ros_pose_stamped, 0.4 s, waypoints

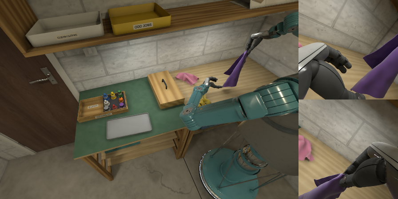R 478 -111 1142, 0 18 -98, 100 0 0, 0, tips 13 42 126, 17 54 126, 2 47 125. L 459 43 932, -17 -95 -26, -98 17 0, 59, tips 15 -10 125, 21 -84 125, 4 -84 126. Base. Camera -122 687 1609, 65 -14 -75, -28 -96 -6
right_pose: {position: {x: 0.4776, y: -0.1107, z: 1.1422}, orientation: {x: -0.704, y: -0.704, z: -0.064, w: 0.061}}
right_gripper: {position: 0.0000}
right_thumb: {thumb_x: 0.0134, thumb_y: 0.0422, thumb_z: 0.1256}
right_index: {index_x: 0.0167, index_y: 0.0538, index_z: 0.1260}
right_middle: {middle_x: 0.0023, middle_y: 0.0468, middle_z: 0.1254}
left_pose: {position: {x: 0.4590, y: 0.0431, z: 0.9318}, orientation: {x: 0.512, y: -0.608, z: 0.389, w: 0.466}}
left_gripper: {position: 0.0593}
left_thumb: {thumb_x: 0.0151, thumb_y: -0.0097, thumb_z: 0.1245}
left_index: {index_x: 0.0209, index_y: -0.0840, index_z: 0.1254}
left_middle: {middle_x: 0.0040, middle_y: -0.0841, middle_z: 0.1256}
base: {forward: 0.0000, left: 0.0000, turn_left: 0.000}

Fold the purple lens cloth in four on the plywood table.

right_pose: {position: {x: 0.4776, y: -0.1107, z: 1.1423}, orientation: {x: -0.705, y: -0.704, z: -0.064, w: 0.061}}
right_thumb: {thumb_x: 0.0181, thumb_y: 0.0723, thumb_z: 0.1129}
right_index: {index_x: 0.0198, index_y: 0.0348, index_z: 0.1180}
right_middle: {middle_x: 0.0048, middle_y: 0.0395, middle_z: 0.1208}
left_gripper: {position: 0.0596}
left_thumb: {thumb_x: 0.0151, thumb_y: -0.0095, thumb_z: 0.1245}
left_index: {index_x: 0.0209, index_y: -0.0842, index_z: 0.1254}
left_middle: {middle_x: 0.0040, middle_y: -0.0843, middle_z: 0.1256}
base: {forward: 0.0000, left: 0.0002, turn_left: 0.000}
